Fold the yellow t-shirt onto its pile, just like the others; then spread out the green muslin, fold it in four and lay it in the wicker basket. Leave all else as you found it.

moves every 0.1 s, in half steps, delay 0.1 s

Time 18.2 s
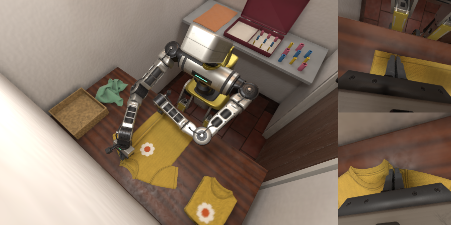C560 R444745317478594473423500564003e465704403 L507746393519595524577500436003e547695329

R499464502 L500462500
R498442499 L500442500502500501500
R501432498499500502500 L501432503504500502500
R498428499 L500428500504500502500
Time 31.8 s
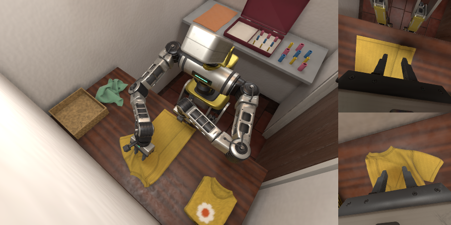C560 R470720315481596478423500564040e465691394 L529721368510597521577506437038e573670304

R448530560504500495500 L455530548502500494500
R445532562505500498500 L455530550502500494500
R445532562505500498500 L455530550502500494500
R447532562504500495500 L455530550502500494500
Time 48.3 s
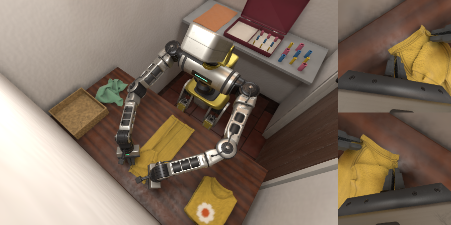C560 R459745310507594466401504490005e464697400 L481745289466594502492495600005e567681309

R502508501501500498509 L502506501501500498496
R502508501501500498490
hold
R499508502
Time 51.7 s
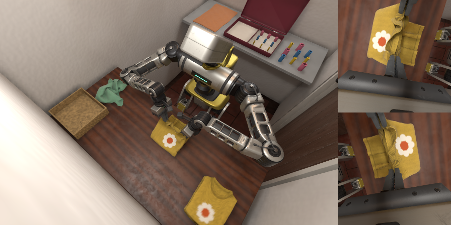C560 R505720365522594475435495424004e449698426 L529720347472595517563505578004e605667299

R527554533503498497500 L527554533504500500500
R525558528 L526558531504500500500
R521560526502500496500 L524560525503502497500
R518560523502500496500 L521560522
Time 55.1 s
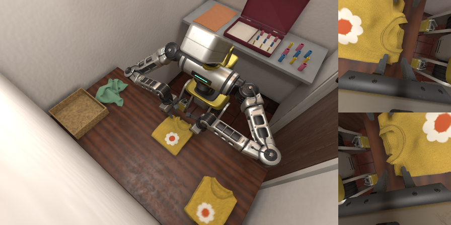C560 R517735384531594487438510423036e452708440 L545735362482594528565490576036e610677300

R477464482500500504500 L485464474494500498500
R462470458498500506505 L466472453494500499505
R451474447498500506500 L457474443495500502500
R451474447498500506505 L456474440494500504505
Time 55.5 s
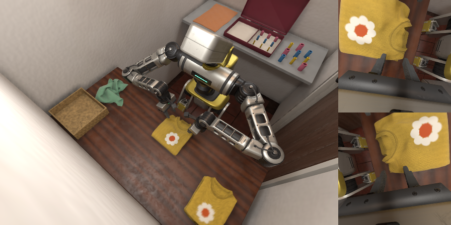C560 R511728378528595486437507423046e450703435 L540728355482595524565492576046e609672300

R451474447498502506500 L456474440492498503500e490480498
R451474447495502507505 L456474440492498503505e486478498
R451476447495500507500 L455474442492500503500e484482497
R456478451495500507500 L458476445e484488497
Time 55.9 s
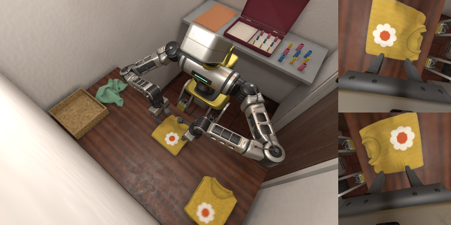C560 R502723368524596484436503423056e449698430 L532723344480596520564497577056e607668299

R472484469 L474484465497500501500
R489494489 L492496488497498501500
hold
hold
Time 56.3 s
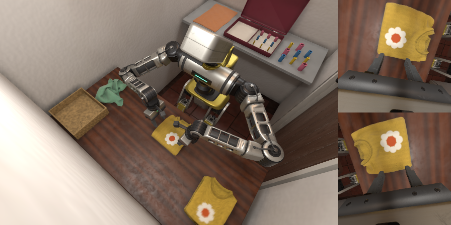C560 R496719361522596482436500423056e448696427 L526720336479596517564500577056e605666299

R492520488500500496500 L489520491497502492500
R485540474502500490497 L476540479496502483497
R478550469502500486500 L470548474496502479500
R481546468501498487500 L472546475495500481500
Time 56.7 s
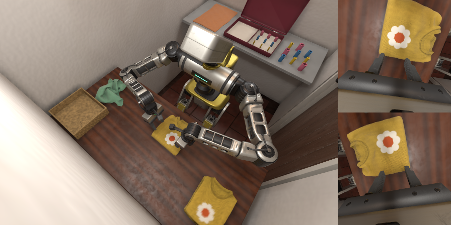C560 R493725358526595483436504423053e449697427 L523725333487598516564496577053e599667299

R481544468501498487500 L473544476493500480500
R482546471501500487500 L475546476494502482500
R489552480 L482550486496502490500
R498552490498500499500 L493552495
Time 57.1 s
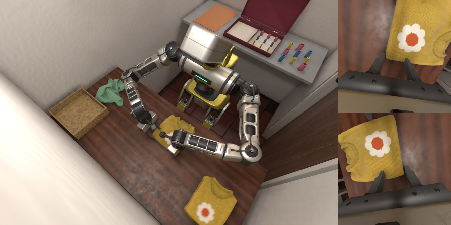C560 R489735351535592484438511423053e451702427 L517735328501599512564490576053e587670301

R503538497 L498538499
R500522500 L498524499
R500514500 L500516500
R500514500 L500514500
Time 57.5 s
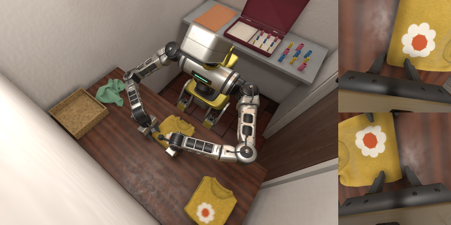C560 R490742351535592484438510422053e453705428 L517742328502599512564490576053e584674301

R500514500 L500514500
R500512500 L500512500
R500508500 L500508500
hold
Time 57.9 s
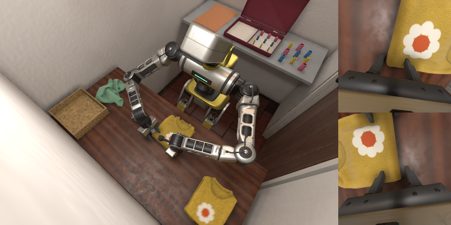C560 R490745350535592484438510422053e453706429 L517745328502599512564490576053e584676302

R499506502
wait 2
R499506502500500500492 L500502500500500500493
R501506503 L501502503
R501506503499500502494 L503502503500500500493
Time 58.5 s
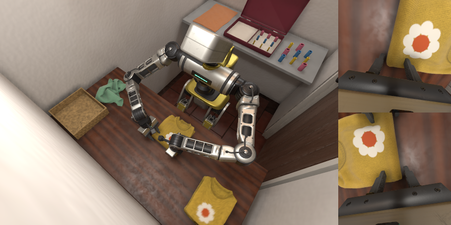C560 R490745351536592484438511422045e453706429 L517745328502599512564490576046e584676302

R502506505 L505502504
R504506506501500503491 L505502504500498500492
R504506506502500501500 L504502506
R504508506500500500494 L505504504500500500494
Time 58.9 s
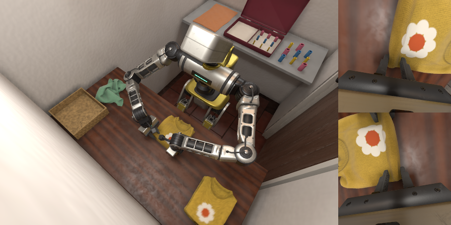C560 R490744351535592484438510422031e453706429 L518745329502599512564490576031e585676301

R505508509 L504504506
R505508509502500501493 L504504506500500500493
R505508509502500501500 L506504507
R504508506502500501493 L505504504500500500492
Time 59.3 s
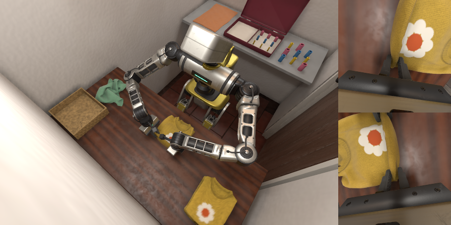C560 R491744353536592483438510422019e453706430 L519745330501599512564490576019e585676301

R505508509 L507504505
R505508509502500501495 L507506505501500498494
R505508509 L506506507
R505510509 L506508507501500498495
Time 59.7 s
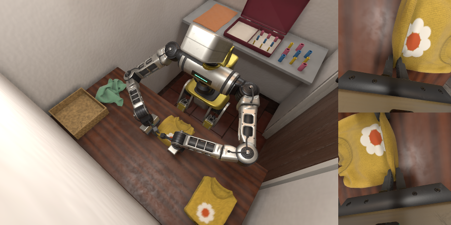C560 R492744353535592483438510422009e453706431 L520745331501599512564490576010e586676301

L503508503498500499495
hold
hold
hold
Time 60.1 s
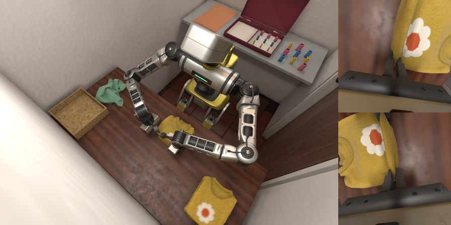C560 R493744354535592483438510422009e453706431 L520745332501599511564490577009e586676301

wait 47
R505486509 L506484507
R509464515502500501500 L511460511e509472495
R514448519497500501500 L514444517499500502500
R517442520496500505500 L517442520497500503500
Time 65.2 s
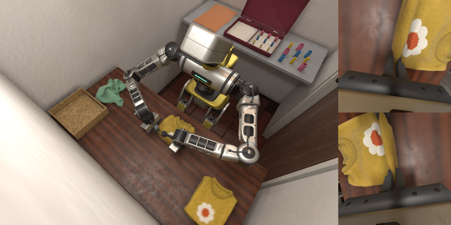C560 R494741356535592484438510423008e452705431 L521741333501599511564490577008e587673301

R519442521496500505500 L518442523494502504500
R518444523496502505500 L518442523496502505500
R518444523494502504500 L518444523497500503500
R518444523494500504500 L518444523495500502500
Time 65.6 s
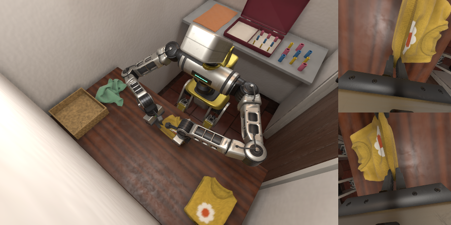C560 R498728360532593480437505423008e450701432 L525728338498600508564495577008e590667300

R518442523497500503500 L518444523494500504500
R518442523497502503500 L519442521496500505500
R513438514496502505500 L513438514496500505500
R508436508496500505500 L507434509494500504500
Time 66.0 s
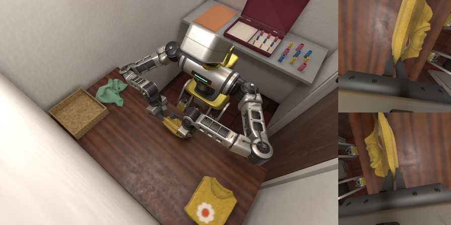C560 R502715365529593476436500423008e448697431 L529716342495600504564500577008e592660300

R503432503494500504500e489458476 L503432503494500504500e503456508
R502434501494502504500e484442482 L502434501494500504500
R501438487496502505500e489444474 L500438489494500504500
R500444474496500505500e500454463 L499446476495500502500
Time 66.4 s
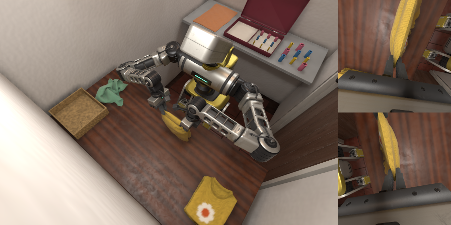C560 R503703366526593473435496424008e445687426 L530703344492600500563505577008e593651301

R499450467494500504500e499450471 L500450465494500504500
R497450466494502504500e500446474 L498448464492500503500
R499448467494502504500e503452473 L497446466492500503500
R498452469494502504500e509466469 L498452469492500503500
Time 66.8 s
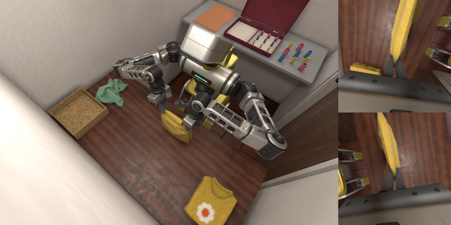C560 R503689360522592468435490425008e445676419 L530689337489599495563511577008e596646302

R500470480e506480481 L500472480
L501490494
R498500499
hold
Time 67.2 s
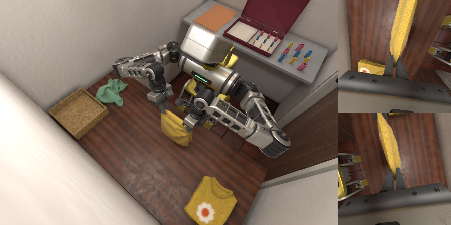C560 R503682356520592466434487426008e446671415 L530683333488599492563514577008e598644303

hold
hold
hold
hold
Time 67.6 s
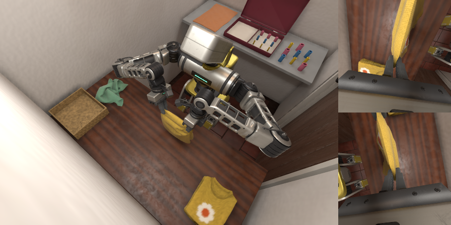C560 R502683356520592466435487426008e446671415 L530682333488599492563514577008e598644303

hold
hold
hold
hold
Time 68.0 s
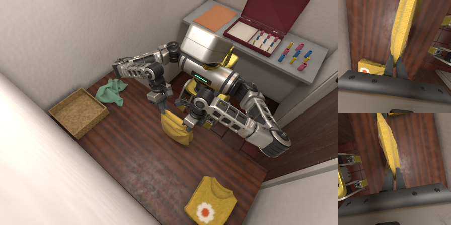C560 R502683356520592466435487426008e446671415 L530683333488599492563514577008e598644303

hold
hold
hold
hold
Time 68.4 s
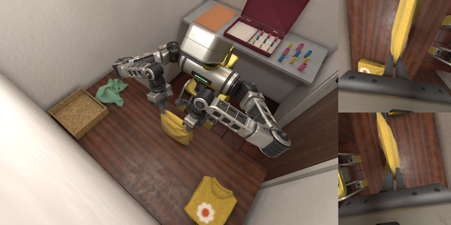C560 R502683356520592466435487426008e446671415 L530683333488599492563514577008e598644303

hold
hold
hold
hold
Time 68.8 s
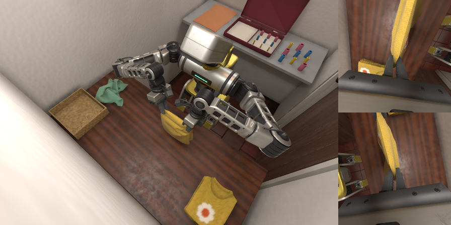C560 R502683356520592466434487426008e446671415 L530683333488599492563514577008e598644303

hold
hold
hold
hold
